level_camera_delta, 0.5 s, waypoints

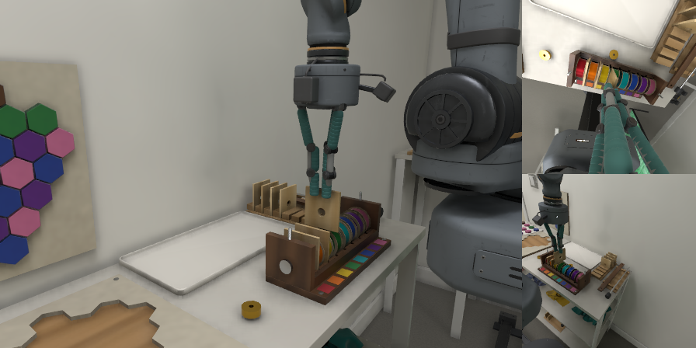R 103 165 593, 0 100 1, -37 0 93, 10. Base. Camera 308, 0 23 97, 100 0 0

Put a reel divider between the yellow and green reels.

R500539500500500500496
